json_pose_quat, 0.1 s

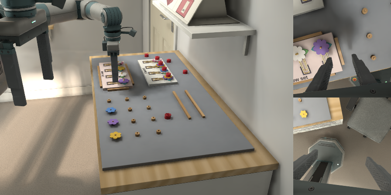R 396 -195 311, 0 0 -100, 0 -100 0, 128. L 430 397 84, 0 1 -100, 23 -97 0, 52. Base. Camera 753 -792 616, -14 88 -46, 99 15 -1
{"right": {"position": [0.396, -0.195, 0.311], "rotation": [0.001, 1.000, 0.000, -0.001], "gripper": 0.128}, "left": {"position": [0.430, 0.397, 0.084], "rotation": [0.003, -0.994, -0.114, -0.002], "gripper": 0.052}, "base": [0.000, 0.000, 0.000]}

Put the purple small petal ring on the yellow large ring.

{"right": {"position": [0.397, -0.195, 0.311], "rotation": [0.000, 1.000, 0.000, -0.001]}, "left": {"position": [0.443, 0.328, 0.084], "rotation": [0.001, -0.991, -0.131, 0.000]}}
